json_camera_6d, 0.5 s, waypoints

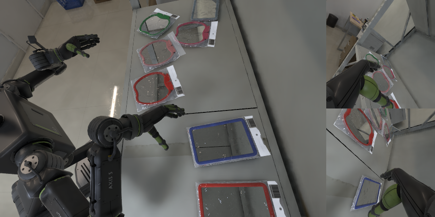R 26 69 526, 69 53 50, 32 -84 44, 96, tips 15 -12 123, 21 102 126, 4 106 125, -13 107 122, -28 104 102. L -320 -279 720, 99 12 -5, -13 88 -45, 96, tips 15 12 123, 21 -106 124, 4 -106 125, -13 -107 122, -28 -104 102. Camera 648, -19 -44 -88
{"right": {"position": [0.026, 0.069, 0.526], "rotation": [-0.651, 0.141, 0.746, 0.323, -0.838, 0.440], "gripper": 0.096, "thumb": [0.015, -0.012, 0.123], "index": [0.021, 0.102, 0.126], "middle": [0.004, 0.106, 0.125], "ring": [-0.013, 0.107, 0.122], "little": [-0.028, 0.104, 0.102]}, "left": {"position": [-0.320, -0.279, 0.720], "rotation": [0.011, -0.451, -0.892, -0.129, 0.884, -0.449], "gripper": 0.096, "thumb": [0.015, 0.012, 0.123], "index": [0.021, -0.106, 0.124], "middle": [0.004, -0.106, 0.125], "ring": [-0.013, -0.107, 0.122], "little": [-0.028, -0.104, 0.102]}}

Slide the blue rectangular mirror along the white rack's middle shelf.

{"right": {"position": [0.026, 0.067, 0.527], "rotation": [-0.650, 0.141, 0.746, 0.323, -0.838, 0.440], "gripper": 0.096, "thumb": [0.016, -0.013, 0.123], "index": [0.021, 0.106, 0.124], "middle": [0.004, 0.106, 0.125], "ring": [-0.013, 0.107, 0.122], "little": [-0.028, 0.104, 0.102]}, "left": {"position": [-0.320, -0.279, 0.720], "rotation": [0.010, -0.452, -0.892, -0.129, 0.884, -0.449], "gripper": 0.096, "thumb": [0.015, 0.012, 0.123], "index": [0.021, -0.106, 0.124], "middle": [0.004, -0.106, 0.125], "ring": [-0.013, -0.107, 0.122], "little": [-0.028, -0.104, 0.102]}}
